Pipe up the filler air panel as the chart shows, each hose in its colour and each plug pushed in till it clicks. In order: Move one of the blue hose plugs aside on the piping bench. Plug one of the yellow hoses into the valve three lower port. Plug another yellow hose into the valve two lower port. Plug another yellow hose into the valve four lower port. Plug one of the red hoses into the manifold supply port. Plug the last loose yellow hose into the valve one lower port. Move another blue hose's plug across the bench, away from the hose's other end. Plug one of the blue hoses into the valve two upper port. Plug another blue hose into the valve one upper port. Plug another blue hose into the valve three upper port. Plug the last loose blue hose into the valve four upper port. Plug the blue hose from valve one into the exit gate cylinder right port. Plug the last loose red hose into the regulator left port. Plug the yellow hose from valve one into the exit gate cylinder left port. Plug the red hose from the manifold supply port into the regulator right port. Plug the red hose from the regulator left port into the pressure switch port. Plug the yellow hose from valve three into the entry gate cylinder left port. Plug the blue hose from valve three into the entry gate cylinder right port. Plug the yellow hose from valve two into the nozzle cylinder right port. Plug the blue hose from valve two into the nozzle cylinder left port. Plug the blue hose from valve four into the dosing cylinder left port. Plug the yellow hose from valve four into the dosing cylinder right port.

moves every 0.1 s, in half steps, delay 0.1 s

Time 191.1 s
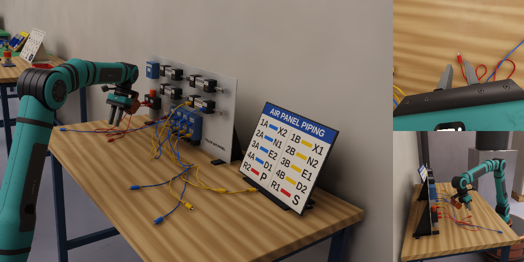C519 R415635656479593471420500559028

hold
hold
hold
R495516494
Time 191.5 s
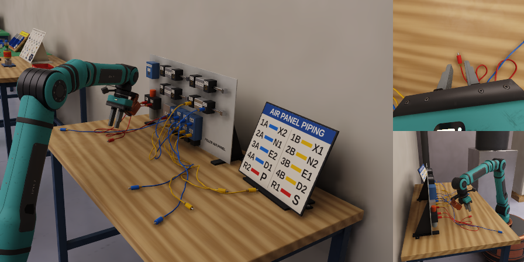C519 R415636657479593471420500559028

R492538489500502500500
R489558486
R490562487
R493554490
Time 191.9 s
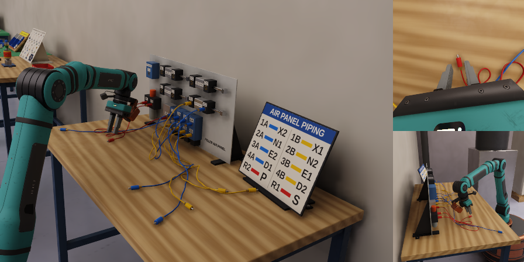C519 R414644655478593471420500560028

R495538494
R496520495
hold
hold
